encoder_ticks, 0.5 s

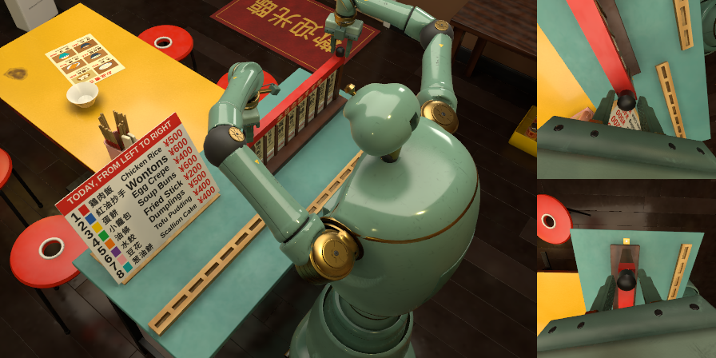R joints 117 68 -103 79 -124 117 -132, 502 -495 1034, 0 -1 -100, -97 -24 1, 40. L joints 126 1 -116 75 150 -89 142, 509 -23 1037, 0 0 -100, -79 61 0, 40. Torso joints 297. Base. Camera -135 704 2119, 37 -47 -80, -78 -62 1
3381,2817,875,2949,641,3381,546,40,3476,2056,727,2901,3750,1032,3668,40,297,0,0,2048

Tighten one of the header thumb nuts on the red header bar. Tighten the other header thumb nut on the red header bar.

3381,2816,875,2947,641,3382,541,0,3477,2057,728,2902,3750,1031,3665,0,297,0,0,2048
